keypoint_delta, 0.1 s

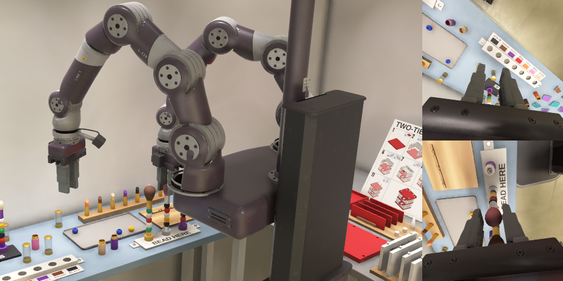R -91 745 1709, 0 100 0, 69 0 -72, 34. L -333 660 1502, 1 100 0, -41 0 -91, 26. Base. Camera 902, 2 33 94, 100 -5 0

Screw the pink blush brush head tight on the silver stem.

R500501499483499482519500522 L500500500
